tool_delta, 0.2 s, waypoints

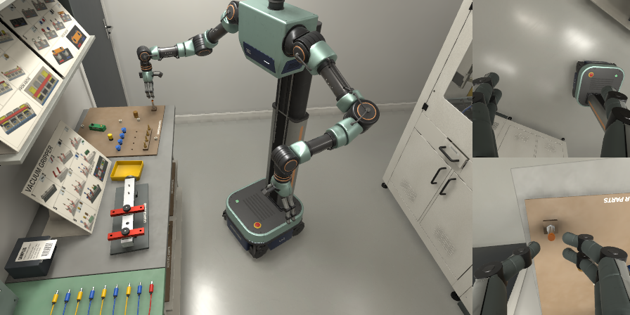R -481 928 1592, 0 100 -3, 7 -3 -100, 28, tips 0 -23 146, 12 22 147, -12 22 147. L 164 908 753, 0 100 0, -54 0 84, 126, tips 0 75 145, 12 -74 147, -12 -74 147. Base. Camera 1046, 1 66 75, 100 -1 0

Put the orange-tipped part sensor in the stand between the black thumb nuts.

R499501505500500500499t500500500i500500500m500499500 L500500500 B500500500
